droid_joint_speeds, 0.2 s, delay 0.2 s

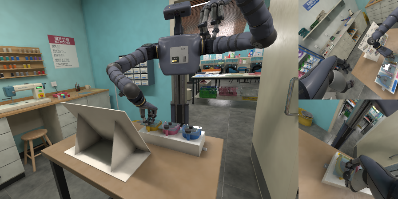R joints 66 35 -87 75 109 -88 -114, 465 -178 114, -1 0 -100, -86 51 1, 20, tips 6 29 124, 26 62 125, 6 66 125, -10 41 58, -22 40 53. L joints 85 30 -47 89 80 -93 5, 570 101 502, 0 0 -100, -65 76 0, 25, tips 15 -27 124, 24 -67 125, 6 -66 125, -10 -40 66, -21 -39 59. Torso joints 869. Base. Camera 1137 -21 415, -95 -20 -25, -19 98 -7

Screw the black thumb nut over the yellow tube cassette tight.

[0.00, 0.01, 0.00, 0.00, 0.00, 0.00, 0.00, 0.61, 0.025, -0.007, 0.005, -0.002, 0.024, 0.000, 0.000, 0.007, 0.000, 0.000, -0.008, 0.018, 0.002, -0.008, 0.016, 0.00, -0.01, 0.00, 0.00, 0.00, 0.00, 0.01, 0.74, 0.000, 0.000, 0.000, 0.000, 0.000, 0.000, 0.000, 0.000, 0.000, 0.000, 0.000, 0.000, 0.000, 0.000, 0.000, 0.000, 0.001, 0.000, 0.00]
